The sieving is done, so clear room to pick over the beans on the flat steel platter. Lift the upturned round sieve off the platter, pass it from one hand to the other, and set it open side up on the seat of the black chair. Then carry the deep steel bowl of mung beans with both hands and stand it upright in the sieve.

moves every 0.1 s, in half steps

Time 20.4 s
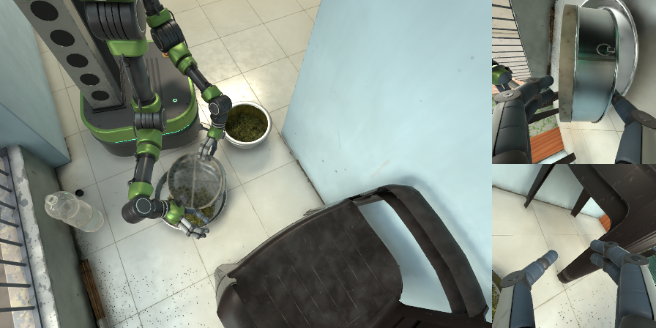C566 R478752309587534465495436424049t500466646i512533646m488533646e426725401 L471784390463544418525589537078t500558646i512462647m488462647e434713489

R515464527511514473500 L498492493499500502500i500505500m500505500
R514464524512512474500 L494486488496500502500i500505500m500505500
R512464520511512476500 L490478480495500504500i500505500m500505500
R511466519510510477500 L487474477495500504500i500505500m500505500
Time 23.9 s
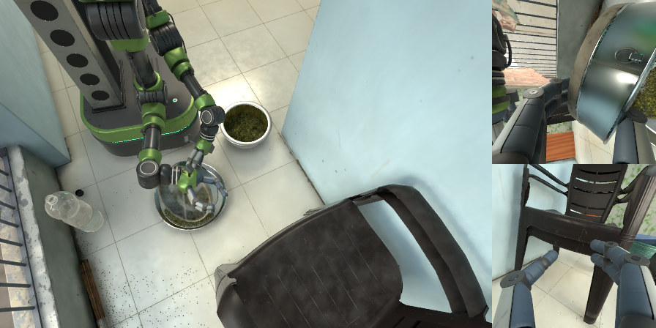C566 R489722323580497440442472424049t500466646i512533646m488533646e425726428 L460762363459520411509598518016t500525641i512493647m488491647e435705477

hold
R499488502501498498500 L499476502
R499480504502498497500 L502454501502498501500
R499472504504498495500 L509430502499492507500
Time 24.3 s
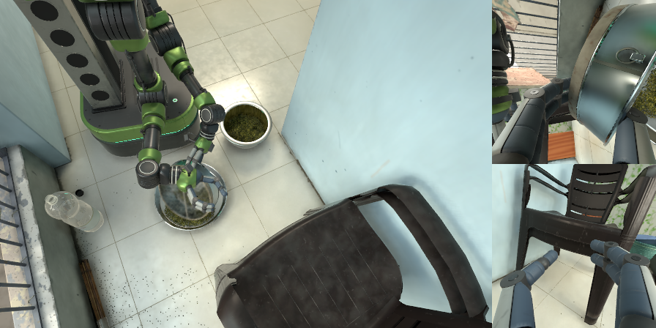C566 R489720323580497441442473423049t500466646i512533646m488533646e425726428 L460758363459520411508598519016t500526642i512494647m488492647e434706478

R499470504504498495500 L520424503496486518500
R499470504505496494500 L539434508495478529500i500525484m500528482
R498470503505496494500 L559450508497472536500
R498470503505496494500 L577460509501466538500
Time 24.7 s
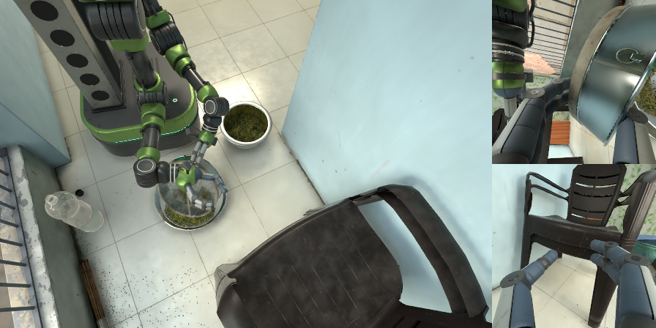C566 R489715324581496442443477421049t500466646i512533646m488533646e425726427 L467748364468514406490598518016t500526642i512494647m488492647e435708481

R499470504505496494500 L588464508505464539500
R499470504506496492500 L594464510506462538500
R499472504506494492500 L598464511508462539500
R498474503506494489500 L600462512508462539500
